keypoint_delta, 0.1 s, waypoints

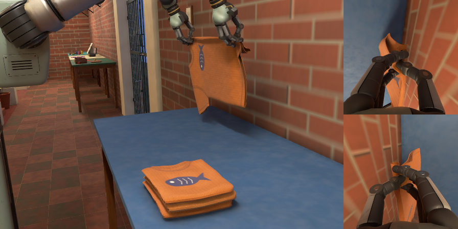R 241 39 1280, 44 88 18, -82 47 -32, 0, tips 0 2 139, 23 -8 139, 0 17 148, -23 0 143. L 85 40 1666, 44 88 17, 82 -48 31, 0, tips 0 -1 139, 23 7 140, 0 -16 149, -23 0 143. Base. Camera 445, -1 24 97, 100 4 0

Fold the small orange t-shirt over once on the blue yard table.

R480510490500500500500500500t500517488i500500500m500474490r500492496 L480510495500500500500500500t500483488i500500499m500526489r500508495
